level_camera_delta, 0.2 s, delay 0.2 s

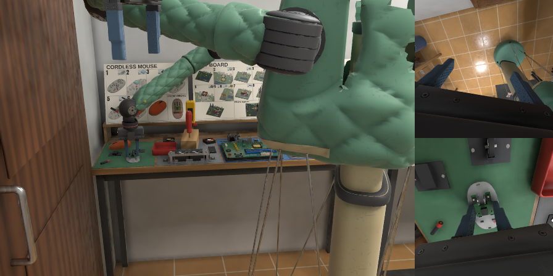R -345 572 1569, 0 100 0, 97 0 22, 33. L -120 47 649, 0 100 0, 32 0 95, 110. Base. Camera 581, 0 30 95, 100 1 0

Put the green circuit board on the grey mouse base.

R500502500500499500515 L499500500500500500500 B500500500
